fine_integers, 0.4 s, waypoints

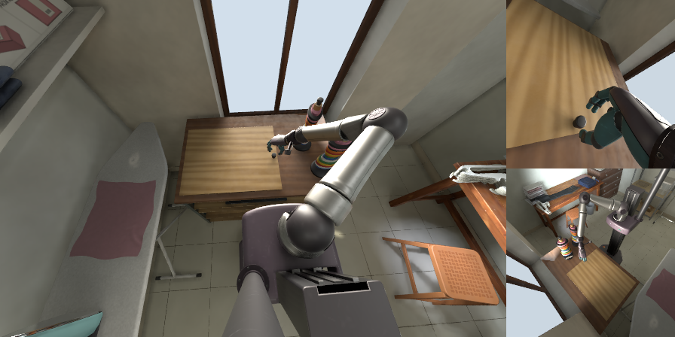R 546 -20 875, -1 0 -100, 56 83 0, 43, tips 15 18 124, 24 76 125, 6 76 126, -10 40 67, -21 39 60. Base. Camera 7 148 1712, 46 -3 -89, -7 -100 0
54611,-2049,87508,-9104,-29988,-16,4300,1482,1763,12401,2351,7568,12532,623,7559,12564,-976,4045,6660,-2141,3915,5998,0,0,0

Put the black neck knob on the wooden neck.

54625,-1850,86308,-8981,-30112,-5,4355,1495,1735,12403,2349,7532,12551,620,7644,12492,-977,4046,6668,-2120,3934,5929,9,64,1
